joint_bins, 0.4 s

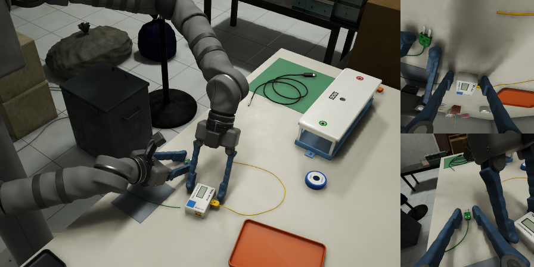R joints 33 -9 -53 70 -133 53 -61, 483 319 19, 9 88 -46, 99 -10 0, 26. L joints 65 56 -81 85 -97 66 109, 584 279 25, 15 -48 -87, 95 30 0, 66. Camera 975 -219 784, -47 57 -67, 77 64 1

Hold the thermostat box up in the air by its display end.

128 128 128 128 128 128 128 33 128 128 128 127 129 129 127 56
